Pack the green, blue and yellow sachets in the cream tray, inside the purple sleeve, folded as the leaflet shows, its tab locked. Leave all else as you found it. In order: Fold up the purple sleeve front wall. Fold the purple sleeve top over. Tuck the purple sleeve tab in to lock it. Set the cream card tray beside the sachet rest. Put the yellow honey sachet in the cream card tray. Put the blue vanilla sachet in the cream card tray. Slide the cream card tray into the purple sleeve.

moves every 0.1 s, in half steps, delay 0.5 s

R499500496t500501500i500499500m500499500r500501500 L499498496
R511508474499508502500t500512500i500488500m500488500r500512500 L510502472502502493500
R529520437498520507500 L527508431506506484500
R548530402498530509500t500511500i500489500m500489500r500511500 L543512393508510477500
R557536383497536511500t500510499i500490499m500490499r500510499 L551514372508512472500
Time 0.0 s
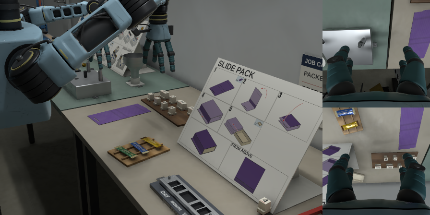C522 R495583552500600500454500589111t519434631i519566631m481566631r481434631e480527476 L434601628500600500546500411112t519566631i519434631m481434631r481566631e358558622

R557538376498538513500t500511500i500490500m500490500r500510500 L553516365507512469500
R555538379496538514500t500511500i500489500m500489500r500511500 L554518367507512469500
R544530403497530511500t500512500i500489500m500489500r500511500 L552518367507512467500e542488506
R526518442t500512500i500489500m500489500r500511500 L552518367507512467500e558480505
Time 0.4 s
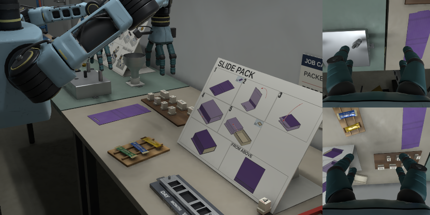C522 R499586545497600499462500592092t519446631i519555632m481555632r481445632e483527469 L437603620507600502544499410112t519566631i519434631m481434631r481566631e358558622

R511506474499508502500t500512500i500489500m500489500r500511500 L551518365505514467500e573482505
Rt500505500i500489500m500489500r500511500 L552518367505514469500e591482504
Rt500505500i500495500m500495500r500505500 L540514392503512474500e583486498
Ri500495500m500495500r500505500 L525508430
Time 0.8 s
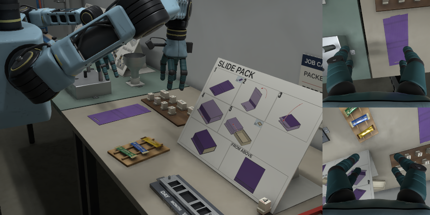C522 R508592525490599500482499598067t519459631i519543631m481543631r481457631e488529453 L447606598524597507537497407112t519566631i519434631m481434631r481566631e362557623

Rt500506499i500493499m500493499r500507499
Rt500514496i500479494m500479494r500521494
Rt500499500i500499500m500499500r500501500
Rt500496501
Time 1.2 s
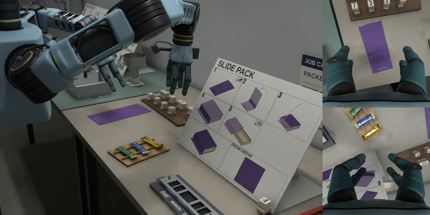C522 R509593522489599499486499599046t519469631i519531632m481531632r481469632e488530451 L455608578540591509530496405112t519566631i519434631m481434631r481566631e376554623

Ri500509502m500509502r500491502
hold
hold
R497498497
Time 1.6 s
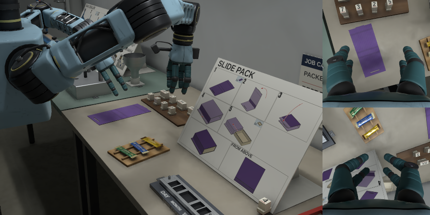C522 R509593522489599499485499599023t519479629i519519629m481519629r481481629e488530451 L457609574543590507529494404112t519566631i519434631m481434631r481566631e379553623

hold
hold
hold
B500500501
B498503508
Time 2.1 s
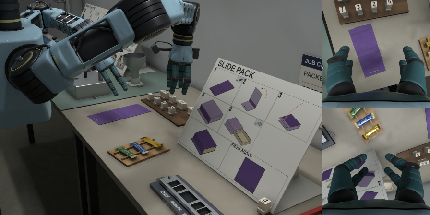C522 R509593522489599499485499599039t519472631i519528631m481528631r481472631e488530451 L457609574543590507528494404112t519566631i519434631m481434631r481566631e379553623

B494508521
B489514536
B485518549
B482522559
B480525567
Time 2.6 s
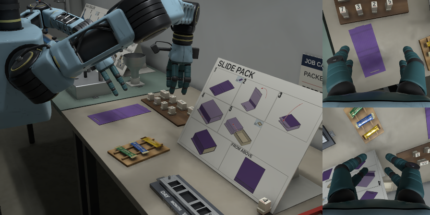C522 R509593523489599499485499599039t519472631i519528631m481528631r481472631e488530452 L456609574543590508529494405112t519566631i519434631m481434631r481566631e377553623

B478527573
B477527575
B477527574
L499498496502500499500 B478526571
